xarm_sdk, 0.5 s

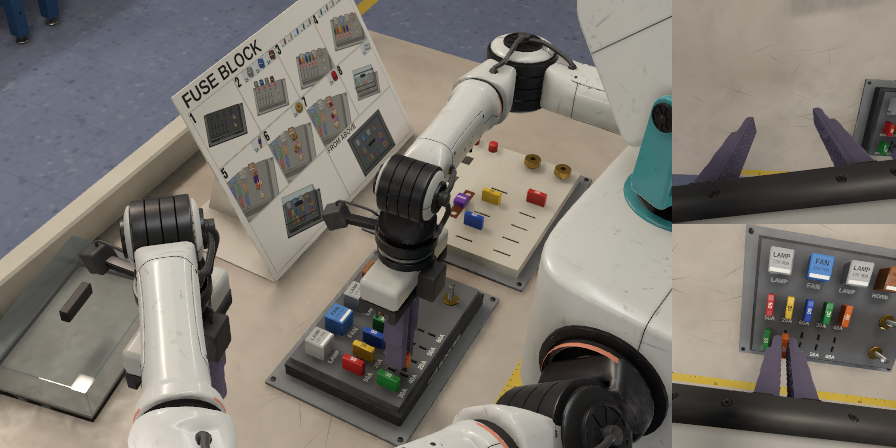R 323 62 52, 0 0 -100, 13 -99 0, 8. L 391 334 146, 0 -1 -100, 32 -95 0, 80. Base. Camera -100 726 953, 46 -59 -66, -79 -62 0
right.set_servo_cartesian([323.3, 62.1, 52.3, -179.8, 0.0, 7.2])
right.set_gripper_position(52)
left.set_servo_cartesian([391.3, 334.3, 146.0, 179.7, 0.2, 18.5])
left.set_gripper_position(533)
base.move(0.0, 0.0, 0.0)

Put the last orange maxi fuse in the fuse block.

right.set_servo_cartesian([323.1, 61.5, 32.1, -179.8, -0.1, 7.2])
right.set_gripper_position(0)
left.set_servo_cartesian([391.1, 334.4, 145.8, 179.7, 0.2, 18.5])
